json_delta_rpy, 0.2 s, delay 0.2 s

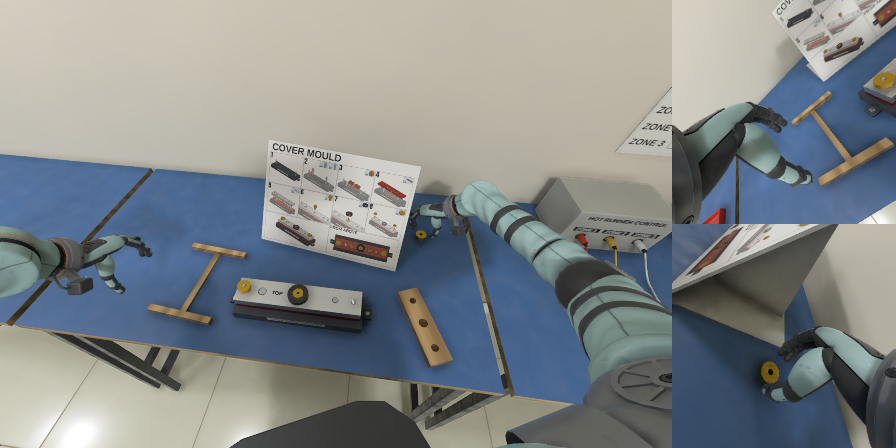R 543 -422 35, 0 0 -100, 86 51 0, 44, tips 13 11 104, 20 68 105, 5 68 105. L 500 274 172, 1 -6 -100, -92 39 -4, 70, tips 13 2 104, 20 -81 105, 5 -81 106. Base. Head -16 45. Camera 99 -23 649, 64 -19 -74, -27 -96 1

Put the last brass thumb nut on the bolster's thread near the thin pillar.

{"right": {"position": {"x": -0.6, "y": 0.0, "z": -3.6}, "rotation": {"roll": 0.0, "pitch": -0.4, "yaw": 0.5}, "grip": 0.56}, "left": {"position": {"x": 0.3, "y": 0.1, "z": -0.2}}}
